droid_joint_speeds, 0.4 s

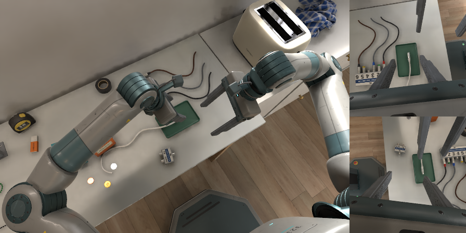R joints 73 39 -47 131 -86 97 13, 472 -98 962, 11 43 -90, 97 -25 0, 90. L joints 87 27 -72 107 -84 81 -9, 562 -23 942, 1 -44 -90, -100 -2 0, 70. Torso joints 578. Camera 316 162 1649, 29 -22 -93, -51 -86 4

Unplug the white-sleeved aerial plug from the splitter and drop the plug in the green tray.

done
